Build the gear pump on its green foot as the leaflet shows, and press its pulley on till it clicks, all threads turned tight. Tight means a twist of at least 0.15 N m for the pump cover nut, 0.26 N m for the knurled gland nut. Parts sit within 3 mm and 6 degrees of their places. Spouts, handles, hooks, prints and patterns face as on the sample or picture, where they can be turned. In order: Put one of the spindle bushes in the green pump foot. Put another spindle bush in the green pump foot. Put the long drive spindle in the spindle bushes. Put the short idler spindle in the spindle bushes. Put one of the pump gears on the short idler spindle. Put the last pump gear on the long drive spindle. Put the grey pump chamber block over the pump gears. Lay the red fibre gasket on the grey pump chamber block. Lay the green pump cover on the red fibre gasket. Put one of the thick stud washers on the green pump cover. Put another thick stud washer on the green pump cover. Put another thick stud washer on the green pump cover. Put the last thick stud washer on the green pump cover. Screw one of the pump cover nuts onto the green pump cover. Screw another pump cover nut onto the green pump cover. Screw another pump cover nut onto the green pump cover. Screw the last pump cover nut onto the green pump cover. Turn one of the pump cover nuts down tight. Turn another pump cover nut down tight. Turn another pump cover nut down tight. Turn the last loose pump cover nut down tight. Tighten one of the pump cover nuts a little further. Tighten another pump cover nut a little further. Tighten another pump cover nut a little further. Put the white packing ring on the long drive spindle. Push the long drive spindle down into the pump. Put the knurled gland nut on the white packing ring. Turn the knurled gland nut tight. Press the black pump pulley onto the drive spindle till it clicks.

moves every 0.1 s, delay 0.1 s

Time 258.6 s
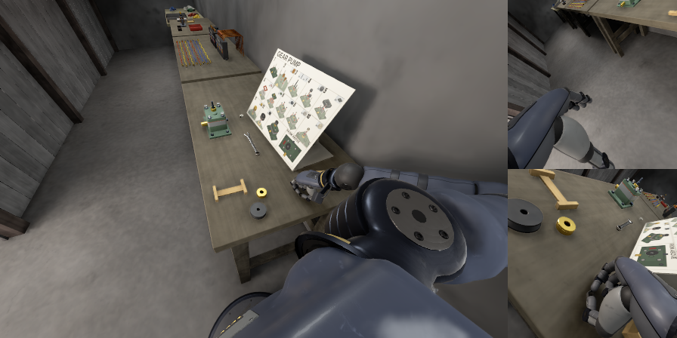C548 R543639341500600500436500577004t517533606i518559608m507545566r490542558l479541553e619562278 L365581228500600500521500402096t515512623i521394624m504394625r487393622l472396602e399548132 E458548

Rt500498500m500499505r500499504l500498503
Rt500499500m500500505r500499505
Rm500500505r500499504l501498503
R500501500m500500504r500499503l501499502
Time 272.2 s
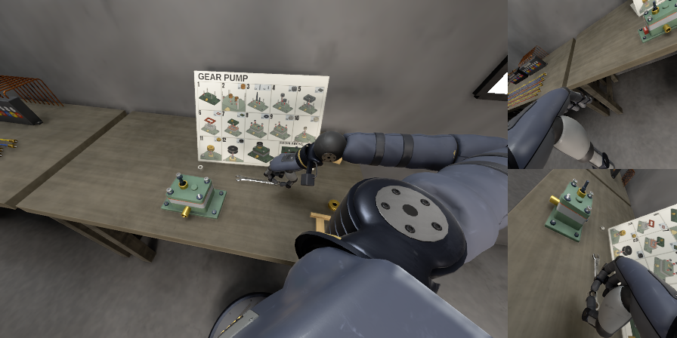C548 R511615336500600500407500537003t518534607i518558608m507545563r490543556l478541551e610553308 L365580228500600500521500402096t515512623i521394624m504394625r487393622l472396602e399548132 E458548

R450487491500483501500
R450488490500484501500
R451489490500484500500
R451489490500485500500
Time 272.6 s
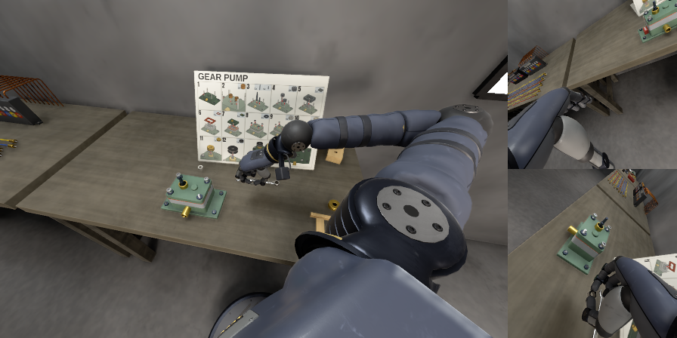C548 R489610332500600500401500513003t518534607i518558608m507545563r490543556l478541551e593552331 L365580228500600500521500402096t515512623i521394624m504394625r487393622l472396602e399548132 E458548

R450489489500485500500e449493538 Le500500501
R450491489500485500500
R451494489500484501500
R455499489500483501500
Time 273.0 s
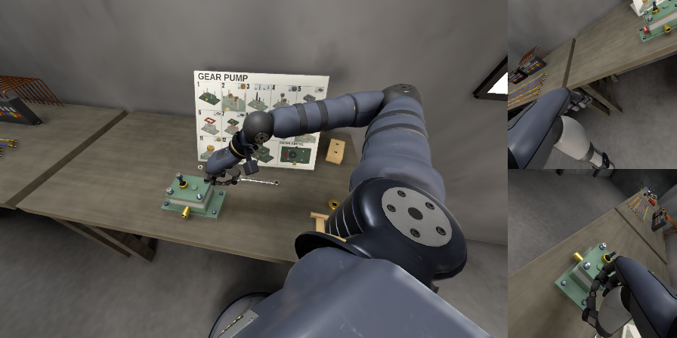C548 R470607329501600500400501493003t518534607i518558608m507545563r490543556l478541551e570550345 L365580228500600500521500402096t515512623i521394624m504394625r487393622l472396602e399548132 E458548

R465506492500484501500
R477512495500486501500
R489515497500490501500
R497516499500494500500
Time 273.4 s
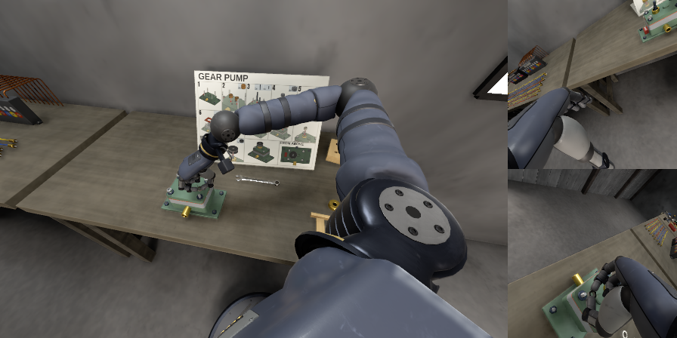C548 R457611325500600500405500469003t518534607i518558608m507545563r490543556l478541551e556551350 L366581228500600500521500402096t515512623i521394624m504394625r487393622l472396602e399548132 E458548

R500511500
hold
hold
hold
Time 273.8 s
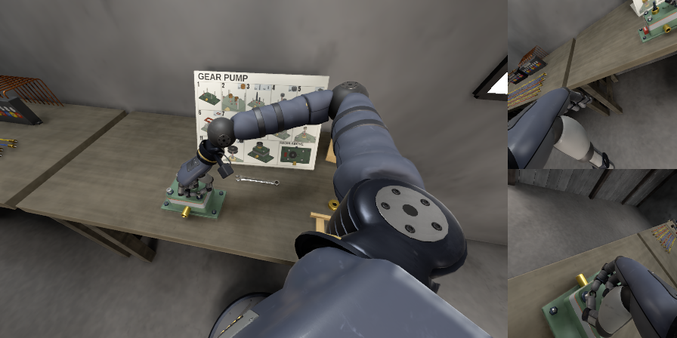C548 R456614325500600500405500467003t518534607i518558608m507545563r490543556l478541551e555553350 L365580228500600500521500402096t515512623i521394624m504394625r487393622l472396602e399548132 E458548

R500501501499500499500
R499502501498500497500
Re494495502
hold
hold
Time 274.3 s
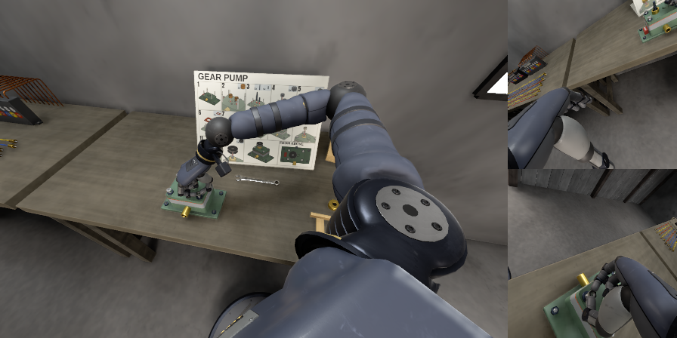C548 R456614325503600498406502467003t518534607i518558608m507545563r490543556l478541551e554552350 L366581228500600500521500402096t515512623i521394624m504394625r487393622l472396602e399548132 E458548

R500500500
hold
hold
hold
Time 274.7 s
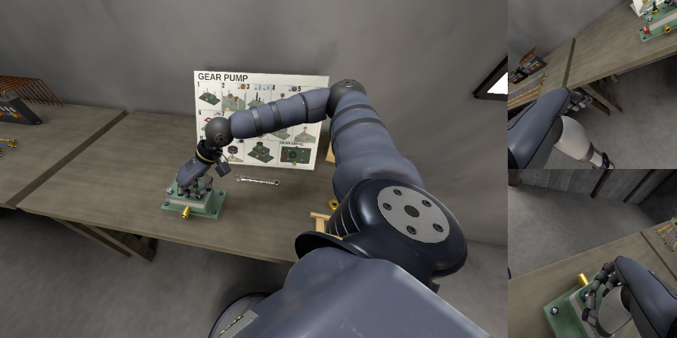C548 R456614326503600498405502467003t518534607i518558608m507545563r490543556l478541551e554552350 L365581228500600500521500402096t515512623i521394624m504394625r487393622l472396602e399548132 E458548

R500501500500500501500
R501503500
R501504500
R500503500
R500503500
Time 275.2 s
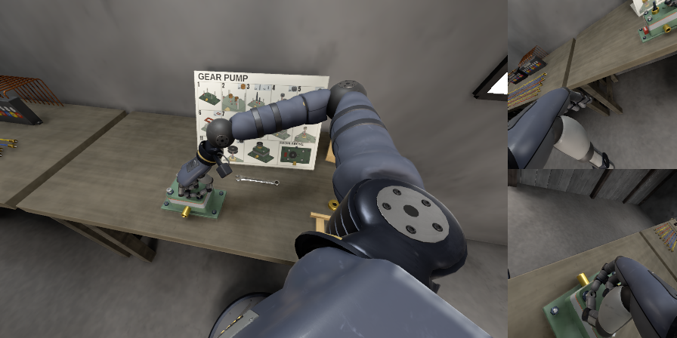C548 R456615326502600498405501467003t518534607i518558608m507545563r490543556l478541551e554552350 L365580228500600500521500402096t515512623i521394624m504394625r487393622l472396602e399548132 E458548

hold
R500501500
hold
hold
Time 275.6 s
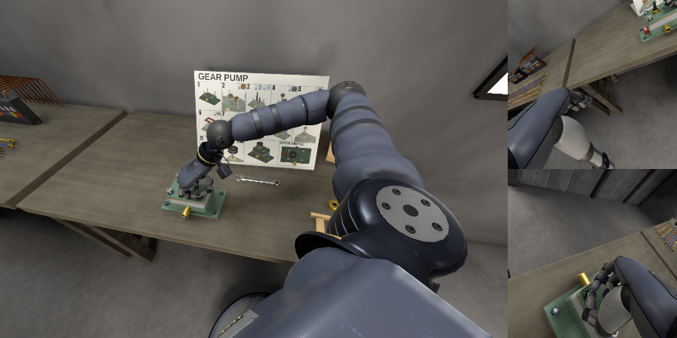C548 R456616326502600499405501467003t518534607i518558608m507545563r490543556l478541551e554553351 L365580228500600500521500402096t515512623i521394624m504394625r487393622l472396602e399548132 E458548

R500501500t500504498i501496498
Rt500499500i500499500
Rt500498500i500502500
Rt500497501i499503500
Rt500496502i499504500
R500498500t500495500i499505500m500499503r500499502l500499501
R500492500t500498499m500499507r500498506l501498505
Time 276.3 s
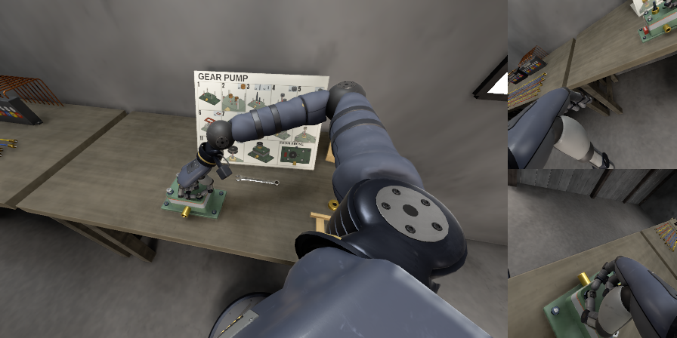C548 R456616325502600498405501467010t518529608i518563608m507545563r490542556l478541551e554553350 L365580228500600500521500402096t515512623i521394624m504394625r487393622l472396602e399548132 E458548

R500487500m500498507r500499505
R501483500m499500506
R501483500m499500505r500500502l500500502
R500489500r500500502
